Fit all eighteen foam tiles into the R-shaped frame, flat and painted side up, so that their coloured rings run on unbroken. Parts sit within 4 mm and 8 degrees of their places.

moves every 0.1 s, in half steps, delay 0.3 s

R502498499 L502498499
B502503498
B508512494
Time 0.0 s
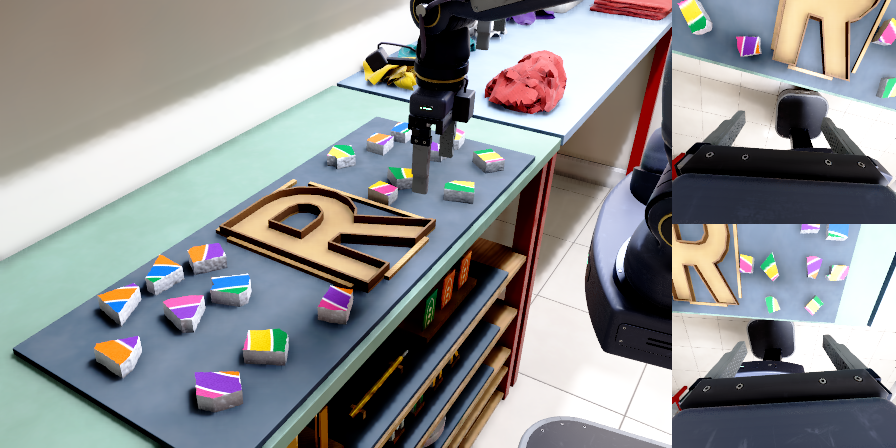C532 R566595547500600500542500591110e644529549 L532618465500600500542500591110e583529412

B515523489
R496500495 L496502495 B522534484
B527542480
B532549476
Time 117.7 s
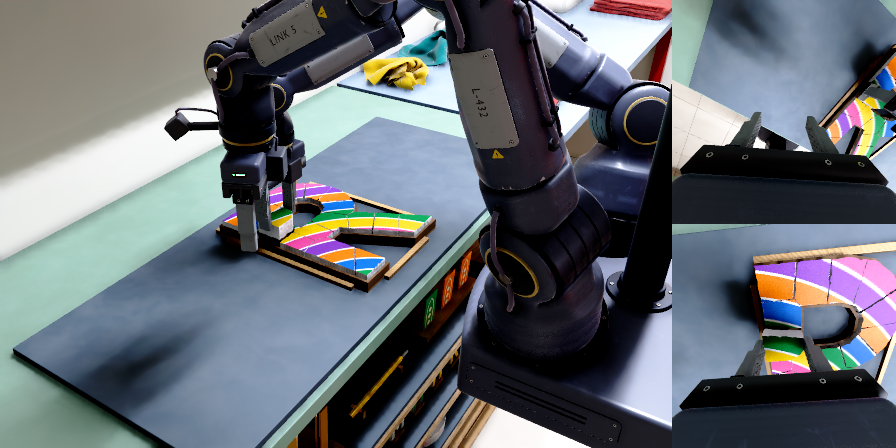C532 R473657499500600500556499583055e543564511 L471629443500600500512500599064e524530402

R503510500
R504508502
R504508502
R503508500
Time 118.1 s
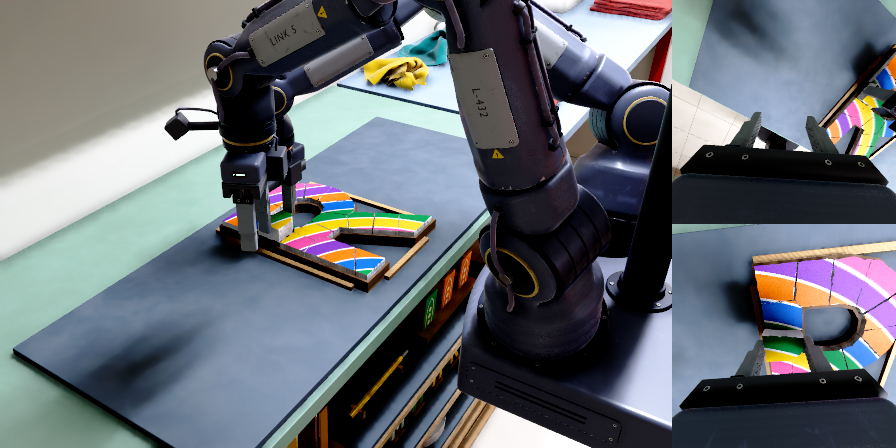C532 R473659499500600500556500583055e542564511 L471629443500600500512500599064e524530402

R503508500
R503510500
R503510500
R503508500
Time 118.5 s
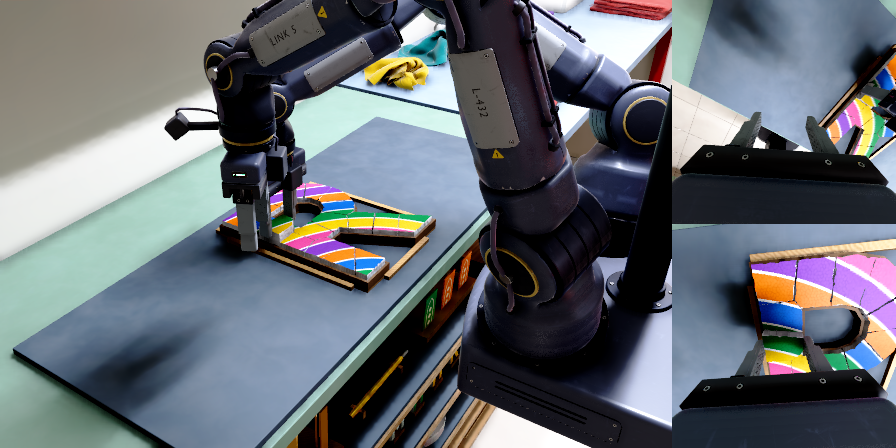C532 R473661500500600500556500583055e542565511 L471629443500600500512500599064e524530402

R503508500
R503506500500500500510
R503502500500500500509
hold
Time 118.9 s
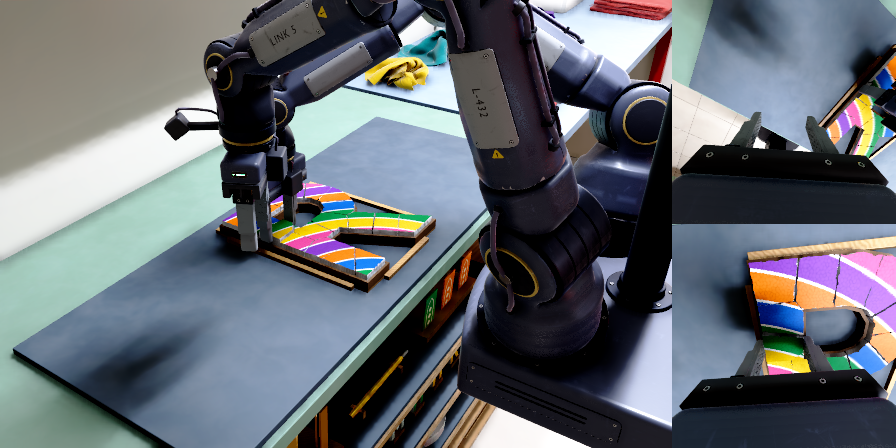C532 R473664500500600500556500583055e541566511 L471629443500600500512500599064e524530402

hold
hold
hold
hold
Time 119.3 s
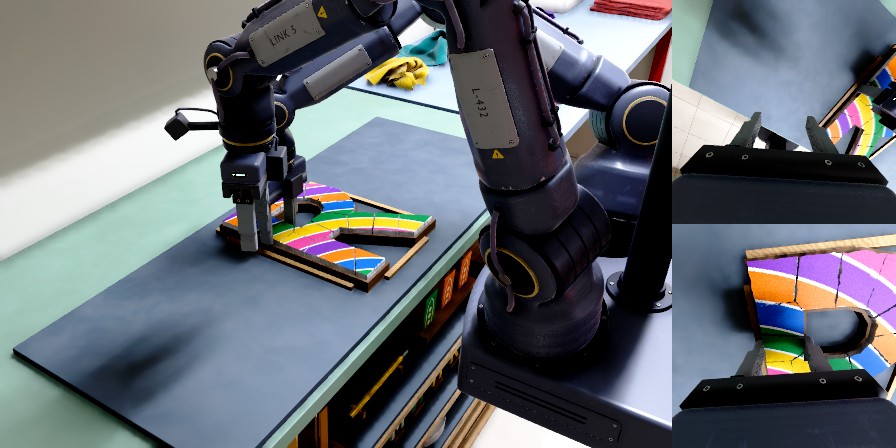C532 R473665500500600500556500583055e541567511 L471629443500600500512500599064e524530402

hold
R503476500
R503454500
R508442504
R519446513
R543450532
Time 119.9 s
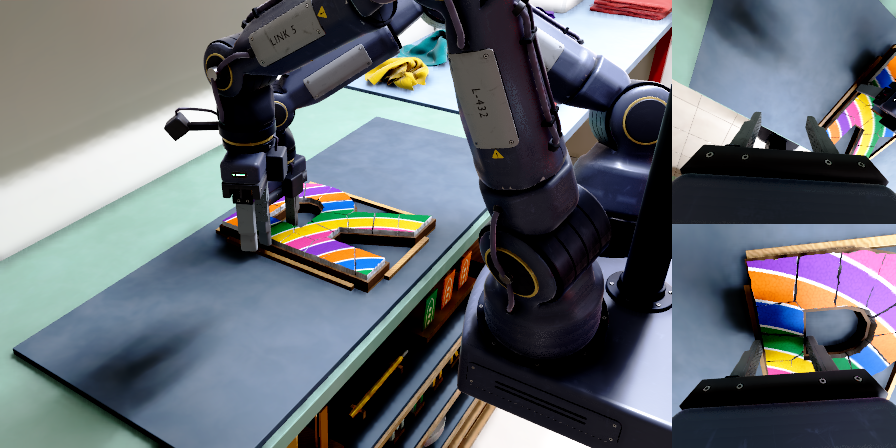C532 R473663500500600500556500583064e541566511 L471629443500600500512500599064e524530402

R568458552
R589460568
R599466573e584446552
R602478576
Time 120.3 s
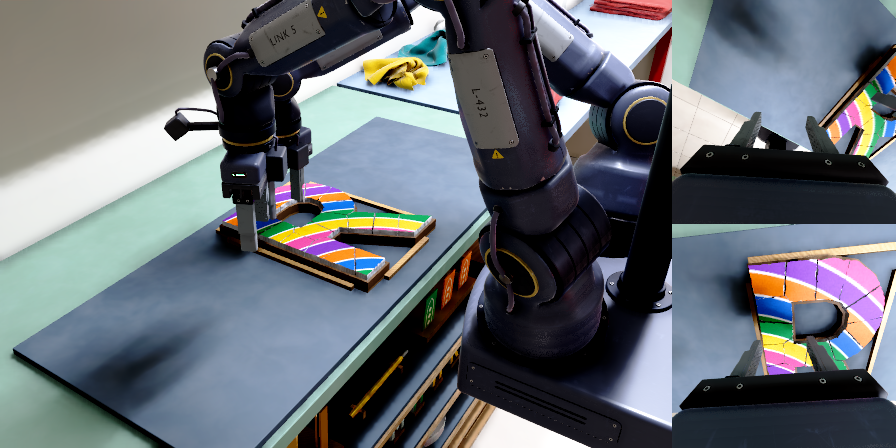C532 R478652503500600500556500583064e547558513 L471629443500600500512500599064e524530402

R599492576
R603494578
R600488575
R603472578
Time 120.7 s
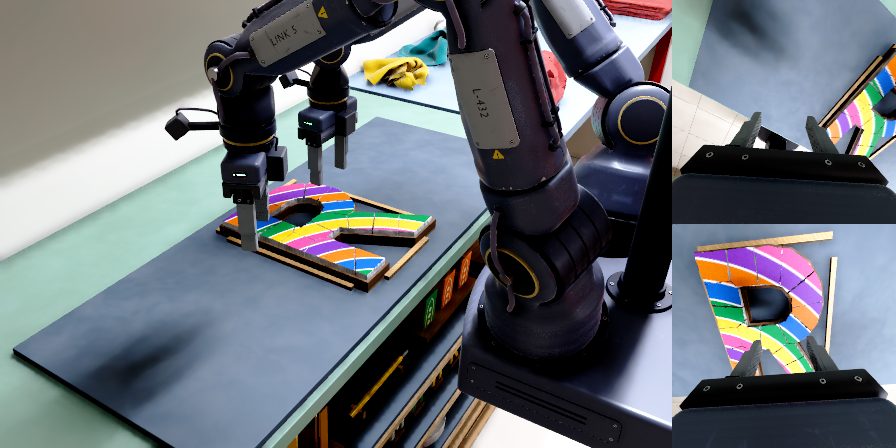C532 R498645518499600500556500583064e565546524 L471629443500600500512500599064e524530402

R603456578
R602450576
R596452573
R584458565
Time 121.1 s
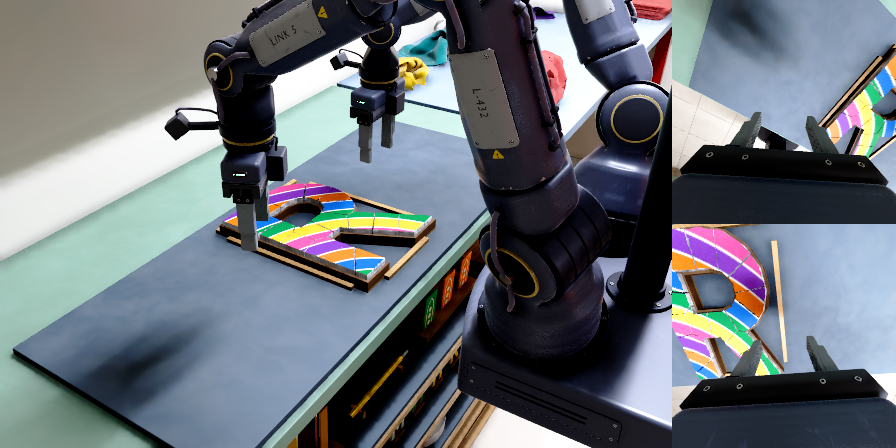C532 R519642535500600500556500583064e584538530 L471629444500600500512500599064e524530402

R565466549
R541478530
R520490514
hold
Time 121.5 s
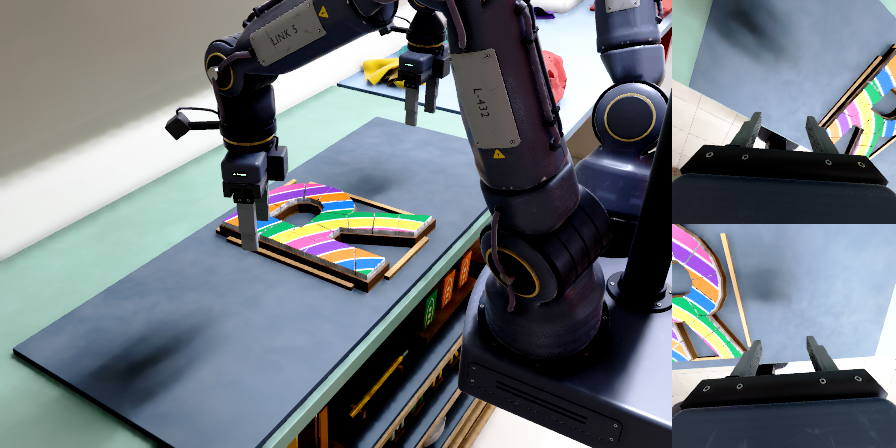C532 R540632551499600500556501583064e604533529 L471629444500600500512500599064e524530402

R503498500
hold
hold
hold
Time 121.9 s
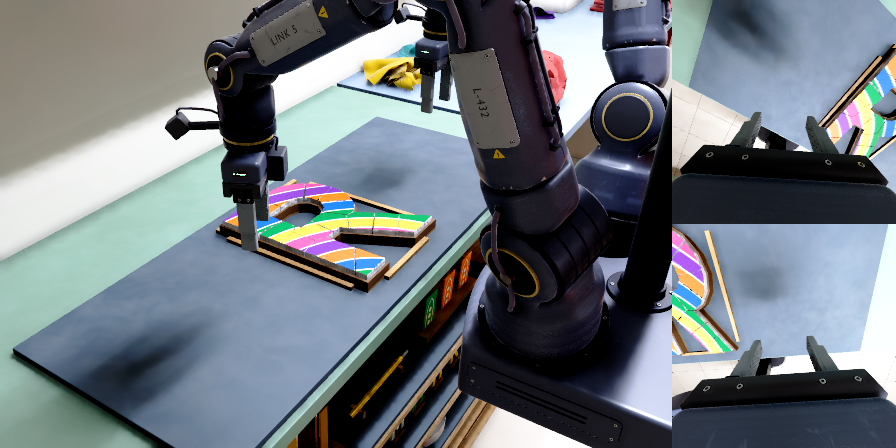C532 R546629555500600500556500583064e608532528 L471629444500600500512500599064e524530402

hold
R500500497
hold
R502498496
hold
R502498499
hold
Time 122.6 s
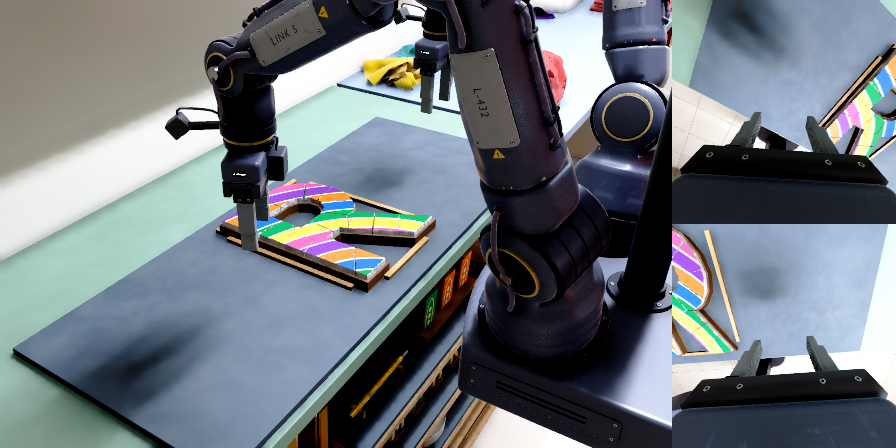C532 R545629555500600500556500583064e608532528 L471629444500600500512500599064e524530402

hold
hold
hold
hold
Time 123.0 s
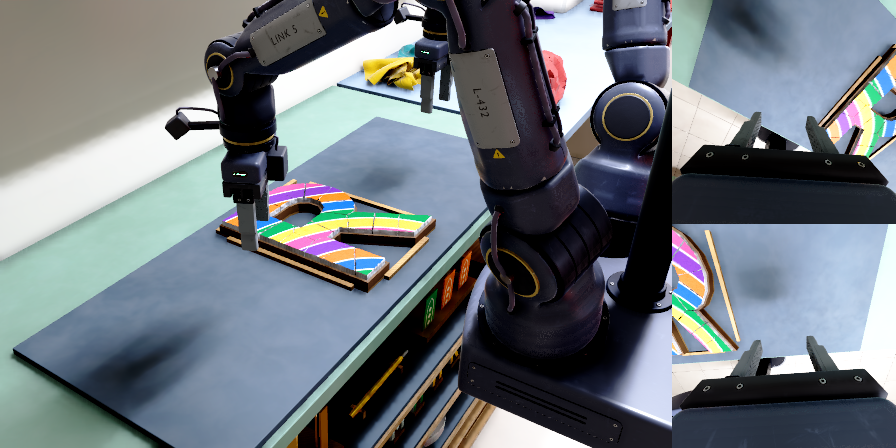C532 R545629555500600500556500583064e608532528 L471629444500600500512500599064e524530402

hold
hold
hold
hold
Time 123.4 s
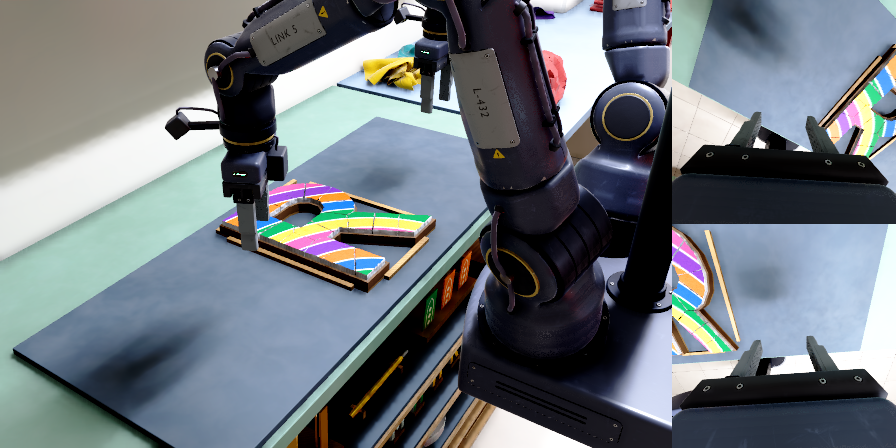C532 R545629555500600500556500583064e608532528 L471629444500600500512500599064e524530402

done
